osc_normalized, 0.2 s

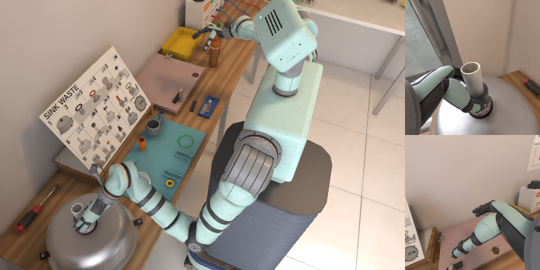R 421 -404 1057, 52 63 -57, 77 -64 0, 81, tips 13 -10 103, 18 89 104, 3 90 105. L 462 421 929, 55 8 -83, 12 -99 -1, 45, tips 14 -11 104, 20 -68 105, 5 -68 105. Base. Camera 30 681 1839, 19 -61 -77, -93 -37 6

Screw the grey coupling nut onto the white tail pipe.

[-0.001, -0.002, 0.000, 0.000, 0.000, 0.000, -1.00, 0.000, 0.000, 0.000, 0.000, 0.000, 0.000, 0.000, 0.000, 0.000, 0.004, 0.006, 0.000, 0.006, -0.006, -0.336, 0.26, 0.000, 0.000, 0.000, 0.000, 0.000, 0.000, 0.000, 0.000, 0.000, 0.000, 0.000, 0.000]
